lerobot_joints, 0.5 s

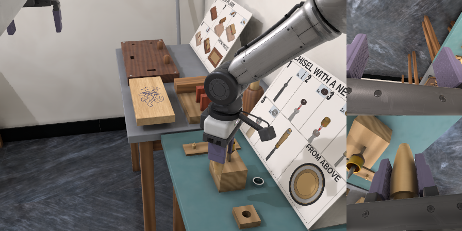R joints -20 77 -41 112 42 -44 -4, 190 -459 157, 1 0 -100, -77 64 0, 31. L joints 60 6 -75 95 61 -103 82, 443 -71 387, 0 0 -100, 0 -100 0, 94. Torso joints 625. Camera -376 -237 623, 83 -17 -53, -19 -98 0
{"right_j1.pos": -19.7, "right_j2.pos": 77.3, "right_j3.pos": -41.0, "right_j4.pos": 112.2, "right_j5.pos": 42.2, "right_j6.pos": -44.0, "right_j7.pos": -3.8, "right_grip.pos": 33, "left_j1.pos": 60.4, "left_j2.pos": 6.0, "left_j3.pos": -75.1, "left_j4.pos": 95.0, "left_j5.pos": 60.9, "left_j6.pos": -102.5, "left_j7.pos": 81.9, "left_grip.pos": 100, "t1.pos": 624.8}

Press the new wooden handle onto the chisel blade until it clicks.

{"right_j1.pos": -13.5, "right_j2.pos": 86.2, "right_j3.pos": -37.4, "right_j4.pos": 111.0, "right_j5.pos": 61.7, "right_j6.pos": -45.3, "right_j7.pos": -16.3, "right_grip.pos": 0, "left_j1.pos": 60.4, "left_j2.pos": 6.0, "left_j3.pos": -75.1, "left_j4.pos": 95.1, "left_j5.pos": 61.0, "left_j6.pos": -102.6, "left_j7.pos": 81.9, "left_grip.pos": 100, "t1.pos": 624.7}
